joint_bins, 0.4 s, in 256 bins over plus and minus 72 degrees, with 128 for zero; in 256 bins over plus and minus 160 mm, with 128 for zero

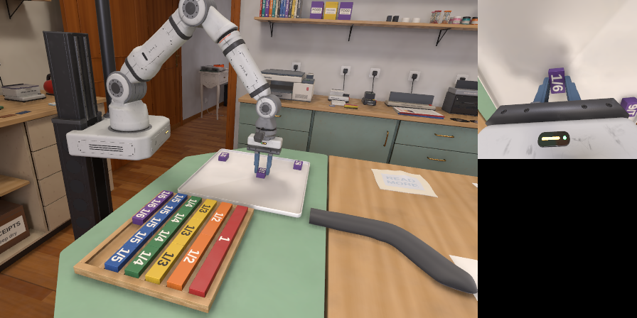R joints 17 43 99 0 38 -95, 590 -166 884, -1 0 -100, -98 21 1, 29. Torso joints 544. Base. Camera 547 -1098 1295, -4 93 -37, 100 6 6

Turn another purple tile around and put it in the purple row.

128 124 128 128 131 128 44 128 128 128 128
